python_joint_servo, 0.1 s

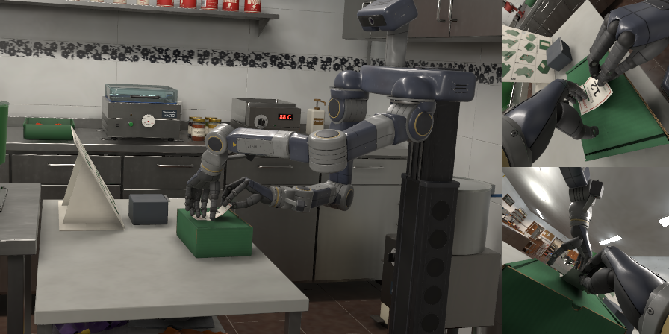R joints 77 6 -122 96 -93 -41 94, 514 -3 118, 86 7 -50, 50 4 86, 0, tips 15 44 123, 21 53 126, 3 53 125, -12 46 119, -27 50 110. L joints 19 78 -84 59 94 -66 -46, 580 37 100, 3 15 -99, -17 98 14, 64, tips 15 -6 125, 20 -83 125, 4 -87 125, -13 -89 121, -27 -90 109. Torso joints 609. Base. Camera 983 1915 544, -26 -95 -16, -96 26 5
right.servo_j([1.337, 0.104, -2.134, 1.670, -1.615, -0.716, 1.641])
right.gripper.move(0.000)
right.move_thumb(0.015, 0.044, 0.123)
right.move_index(0.021, 0.053, 0.126)
right.move_middle(0.003, 0.053, 0.125)
right.move_ring(-0.012, 0.046, 0.119)
right.move_little(-0.027, 0.050, 0.110)
left.servo_j([0.335, 1.356, -1.462, 1.033, 1.648, -1.147, -0.805])
left.gripper.move(0.064)
left.move_thumb(0.015, -0.006, 0.125)
left.move_index(0.020, -0.083, 0.125)
left.move_middle(0.004, -0.087, 0.125)
left.move_ring(-0.013, -0.089, 0.121)
left.move_little(-0.027, -0.090, 0.109)
torso.move(0.609)
base.move(0.000, 0.000, 0.000)

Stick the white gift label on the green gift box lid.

right.servo_j([1.339, 0.099, -2.130, 1.672, -1.613, -0.709, 1.635])
right.move_thumb(0.015, 0.043, 0.123)
right.move_index(0.021, 0.054, 0.126)
right.move_middle(0.003, 0.054, 0.125)
right.move_little(-0.027, 0.051, 0.110)
left.servo_j([0.325, 1.352, -1.481, 1.020, 1.633, -1.150, -0.799])
left.gripper.move(0.069)
left.move_index(0.022, -0.091, 0.126)
left.move_middle(0.004, -0.088, 0.125)
left.move_little(-0.027, -0.089, 0.109)
